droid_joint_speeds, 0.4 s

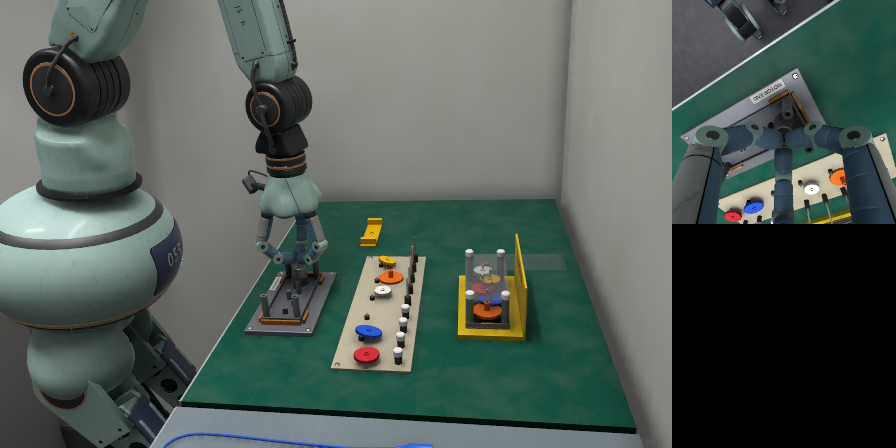R joints 16 26 136 10 11 -47, 303 -93 49, 0 0 -100, 93 36 0, 5, tips 0 -11 132, 9 5 132, -9 5 132. Torso joints 291. Base. Camera 426 -980 475, -6 92 -38, 100 3 -8

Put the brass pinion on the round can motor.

[0.00, 0.06, -0.01, 0.06, -0.05, -0.05, 1.00, 0.000, 0.000, 0.000, 0.000, 0.000, 0.000, 0.000, 0.000, 0.000, 0.000, 0.000, 0.000, 0.000]
